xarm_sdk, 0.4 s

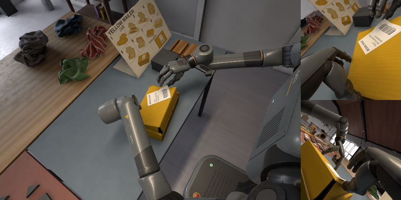R 514 -123 140, 38 55 -75, 42 62 67, 34, tips 17 20 123, 26 71 124, 6 71 124, -13 40 67. L 558 59 76, -30 -9 -95, -70 70 15, 65, tips 17 12 121, 28 -97 126, 6 -44 75, -13 -40 67. Base. Camera 230 311 794, 37 -41 -83, -83 -55 -10
right.set_servo_cartesian([513.9, -123.4, 140.0, 138.3, 0.1, 145.7])
right.set_gripper_position(305)
right.move_thumb(17.0, 20.3, 123.5)
right.move_index(25.7, 71.2, 124.4)
right.move_middle(5.6, 71.4, 124.4)
right.move_ring(-13.1, 39.9, 66.8)
left.set_servo_cartesian([558.0, 58.6, 75.9, 171.0, -15.9, -132.7])
left.set_gripper_position(579)
left.move_thumb(16.9, 11.6, 121.5)
left.move_index(28.1, -96.7, 125.6)
left.move_middle(5.6, -43.9, 74.9)
left.move_ring(-13.1, -40.3, 66.7)
base.move(0.0, 0.0, 0.0)

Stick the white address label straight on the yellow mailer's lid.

right.set_servo_cartesian([516.7, -114.0, 143.0, 138.0, -0.1, 145.7])
right.set_gripper_position(243)
right.move_thumb(18.0, 27.5, 122.5)
right.move_index(25.7, 71.7, 124.5)
right.move_middle(5.6, 71.8, 124.5)
right.move_ring(-13.2, 39.8, 66.8)
left.set_servo_cartesian([557.0, 58.5, 72.2, 171.4, -16.0, -133.1])
left.set_gripper_position(446)
left.move_thumb(16.3, 7.6, 122.3)
left.move_index(27.2, -89.9, 127.3)
left.move_middle(5.6, -43.9, 75.0)
left.move_ring(-13.3, -40.3, 66.8)
